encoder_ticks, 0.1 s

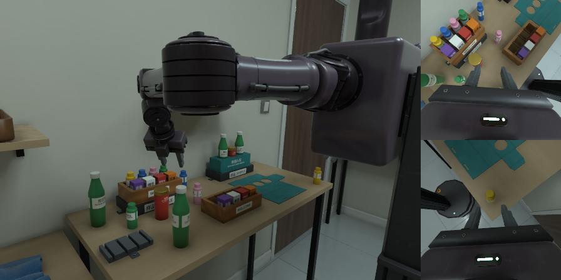R joints 20 115 -69 102 -17 42 -137, 312 -504 130, 29 46 -84, 84 -54 0, 46. L joints 109 91 -111 115 -57 16 -116, 459 313 225, 34 -47 -82, -81 -59 0, 46. Torso joints 822. Base. Camera -181 748 458, 72 -66 -20, -67 -74 3
2277,3359,1258,3207,1853,2520,487,46,3285,3089,787,3360,1399,2227,726,46,822,0,0,2048

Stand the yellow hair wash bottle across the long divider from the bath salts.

2274,3345,1268,3217,1849,2497,493,46,3285,3088,787,3359,1399,2227,726,46,822,0,0,2048
